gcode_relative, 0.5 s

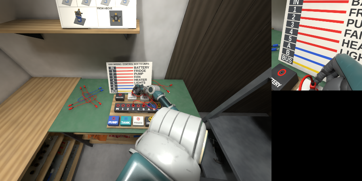R 426 -469 886, 45 46 -76, 76 -64 6, 1, tips 16 35 124, 16 57 126, 7 45 63, -10 44 55, -22 42 51. Base. Head -54 49. Camera 97 -68 1521, 39 -52 -76, -80 -59 0

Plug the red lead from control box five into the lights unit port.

G91 G1 X1.6 Y1.4 Z-4.4 A-2.4 B2.4 C-0.1 S0.3
M100 (thumb) -0.6 -1.0 0.0
